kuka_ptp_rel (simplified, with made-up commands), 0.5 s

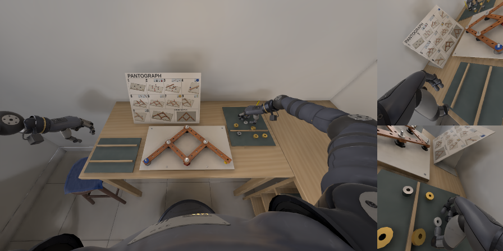R joints 66 56 -94 50 138 -52 -86, 570 -447 15, 0 0 -100, 57 82 0, 21, tips 17 22 107, 17 72 108, 7 43 74, -10 40 66, -22 39 60. L joints 97 81 -114 95 115 -42 -43, 502 412 151, 0 0 -100, -74 68 0, 41, tips 15 -19 124, 24 -75 125, 6 -75 125, -10 -40 65, -21 -39 59. Torso joints 737. Base. Head -9 53. Camera 124 -11 640, 60 -9 -80, -15 -99 0

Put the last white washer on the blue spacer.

R: PTP_REL {A1 -1.25, A2 -0.98, A3 0.68, A4 -1.71, A5 0.51, A6 -0.09, A7 -1.21}
R: GRIP(15.0)
R: SET_thumb({thumb_x 0.0, thumb_y 4.6, thumb_z 0.0})
R: SET_index({index_x 0.0, index_y -4.5, index_z 0.0})
L: PTP_REL {A1 -0.02, A2 -0.09, A3 -0.01, A4 -0.06, A5 0.00, A6 0.01, A7 0.04}
L: GRIP(41.4)
